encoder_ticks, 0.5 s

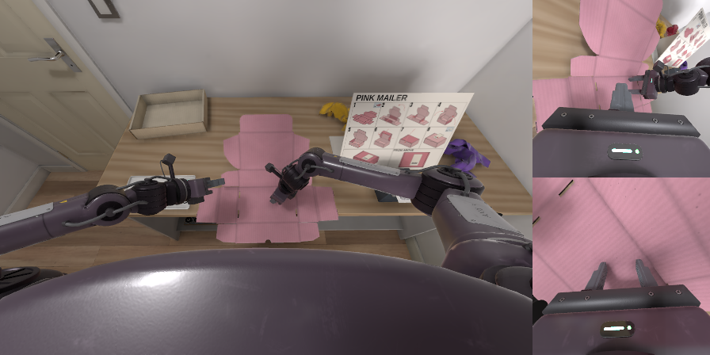R joints 53 33 -86 93 -55 -29 78, 436 -41 861, 15 24 -96, 84 -54 0, 52. L joints 28 85 -68 132 -8 -9 106, 407 151 1027, 53 -60 -60, -24 -78 58, 0. Torso joints 859. Base. Head 0 60. Camera 121 2 1553, 50 0 -87, 0 -100 0
2653,2420,1065,3109,1426,1716,2935,52,2363,3018,1274,3552,1961,1940,3258,0,859,0,0,2048,2049,2730

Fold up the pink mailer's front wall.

2644,2411,1058,3082,1444,1721,2916,52,2149,2949,1107,3592,2342,1814,2940,0,858,0,0,2048,2049,2730
